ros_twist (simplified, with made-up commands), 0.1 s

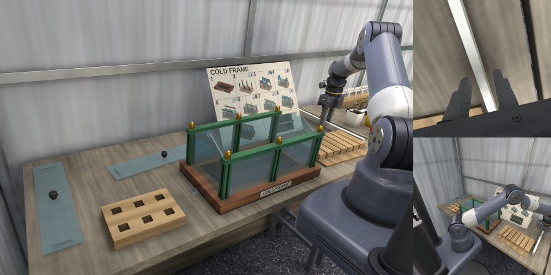R 520 -415 34, 0 0 -100, -2 -100 0, 32. Base. Camera -162 657 504, 74 -49 -46, -52 -85 6

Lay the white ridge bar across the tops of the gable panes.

twist: {linear: {x: -0.001, y: 0.002, z: -0.042}, angular: {x: 0.00, y: 0.00, z: 0.00}}
gripper: {position: 0.032}
cmd_vel: {linear: {x: 0.000, y: 0.000}, angular: {z: 0.00}}
